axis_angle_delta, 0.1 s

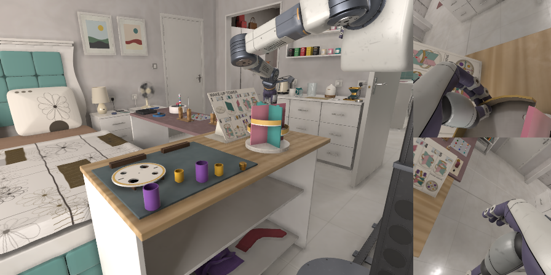R 370 -390 542, 0 0 -100, 100 0 0, 96, tips 15 -12 123, 21 106 124, 4 106 125, -13 107 122, -28 104 102. L 573 -74 167, -1 3 -100, -61 79 3, 0, tips 15 -42 124, 23 -54 125, 6 -54 125, -10 -43 56, -22 -41 51. Base. Camera -324 876 403, 82 -49 -29, -51 -86 -3

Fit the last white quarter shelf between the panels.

right position: 0.0 0.1 0.0
left position: -0.1 0.2 0.0; rotation: -0.57 0.48 -0.66 0.3; gripper: 0.0; thumb: 0.2 -1.8 -0.7; index: -0.2 1.0 -0.4; middle: -0.1 0.8 -0.4; ring: 0.0 0.1 0.0; little: 0.1 0.1 0.1
base: 0.0 0.0 0.0
